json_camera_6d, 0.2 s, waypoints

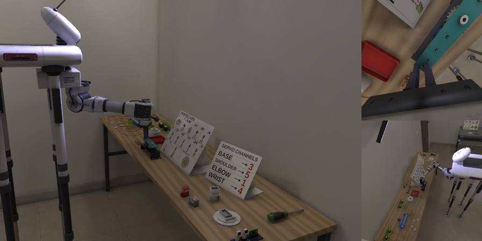R -231 108 2038, -2 96 27, -25 26 -93, 14. Base. Camera 741, 3 -96 -27
{"arm": {"position": [-0.231, 0.108, 2.038], "rotation": [0.969, 0.090, -0.230, -0.246, 0.256, -0.935], "gripper": 0.014}, "base": [0.000, 0.000, 0.000]}

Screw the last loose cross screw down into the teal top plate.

{"arm": {"position": [-0.231, 0.108, 2.038], "rotation": [0.969, -0.041, 0.244, 0.246, 0.270, -0.931], "gripper": 0.014}, "base": [0.000, 0.000, 0.000]}
